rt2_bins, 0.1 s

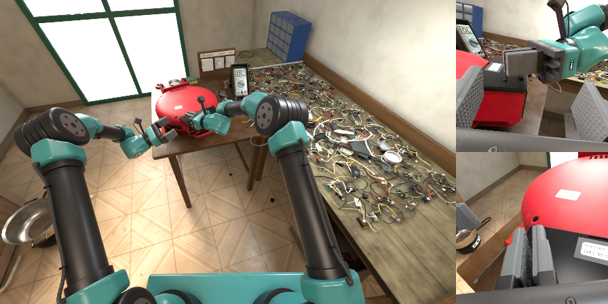R 796 182 161, 56 81 -17, 82 -57 0, 6. L 717 262 162, 49 -83 26, -86 -50 0, 94. Camera 48 -1 739, 66 -1 -75, -1 -100 0

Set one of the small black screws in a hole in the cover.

0 128 129 127 128 128 128 245 128 128 128 128 128 128 1
